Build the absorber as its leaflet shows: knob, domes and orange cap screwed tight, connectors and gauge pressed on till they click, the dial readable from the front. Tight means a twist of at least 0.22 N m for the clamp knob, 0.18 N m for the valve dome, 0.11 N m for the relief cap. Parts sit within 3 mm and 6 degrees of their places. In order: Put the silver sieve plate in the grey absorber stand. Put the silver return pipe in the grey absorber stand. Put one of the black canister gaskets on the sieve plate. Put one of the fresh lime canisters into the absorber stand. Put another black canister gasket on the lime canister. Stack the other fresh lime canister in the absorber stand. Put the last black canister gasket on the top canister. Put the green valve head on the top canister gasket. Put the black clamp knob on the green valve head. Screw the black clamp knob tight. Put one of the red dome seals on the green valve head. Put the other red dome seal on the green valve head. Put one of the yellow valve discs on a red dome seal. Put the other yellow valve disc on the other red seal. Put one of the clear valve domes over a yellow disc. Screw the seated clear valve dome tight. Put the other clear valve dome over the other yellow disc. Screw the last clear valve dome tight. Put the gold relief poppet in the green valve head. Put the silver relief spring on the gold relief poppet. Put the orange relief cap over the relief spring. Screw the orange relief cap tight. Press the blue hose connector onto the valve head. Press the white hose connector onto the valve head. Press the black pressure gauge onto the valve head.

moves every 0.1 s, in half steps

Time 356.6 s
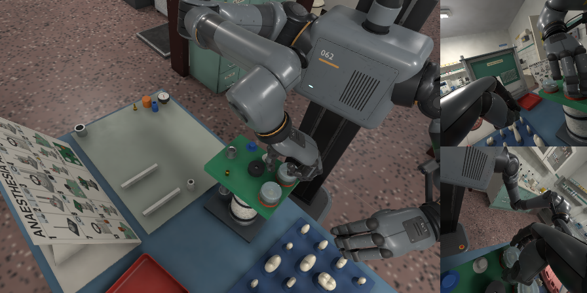C552 R546623338499600499599500486049t517514624i526579625m506579625r487540566e496587418 L566625303445582516578544546000t515462623i524451624m506450624r487449621e672656338

R502498499504462498500t500504500i500495500m500495500
Rt499504500i500495500m500495500 Li500497500
R502498504t499504500i500499500m500495500 Li500497500
Rt500504500i500501500m500501500 Li500497500
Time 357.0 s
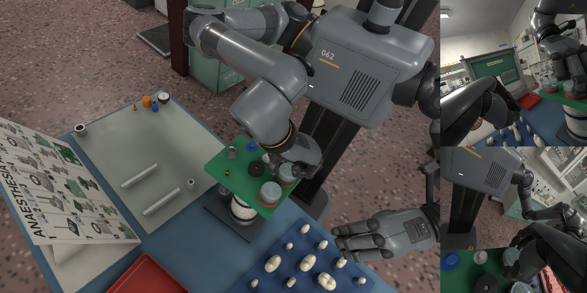C552 R546623337500600500599500513039t517519624i526574625m506574625r487540566e498588414 L566626303445582516577544546000t515462623i524451624m506450624r487449621e672656338

R498500501t500505500 Li500497500
R498500501500530500500t500502500i500498500m500498500 Li500497500
R501500502500572500500t500505499i500495500m500493499r500500499e472482562 Li500497500
R502500504500594500500t501510498i499493499m500492498r500500497 Li500497500
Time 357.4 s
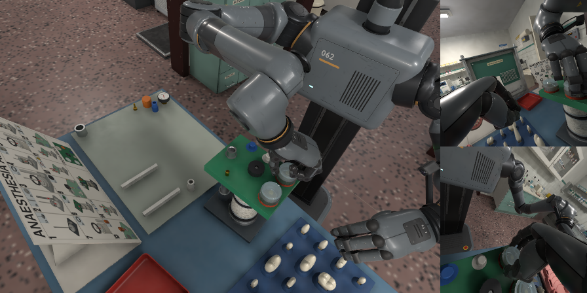C552 R546623337500600500599500487036t516521624i526574625m506573625r487540566e495586420 L566626303445582516578544546000t515462623i524451624m506450624r487449621e672656338

R500498504500600500500t502513497i499493499m500493498 Li500497500
R501500502500598500500t502514497i499492499m500492498r500500497e489450576 Li500497500
R501500502500596500500m500491498r500500497 Li500497500
R501498502500594500500 Li500497500
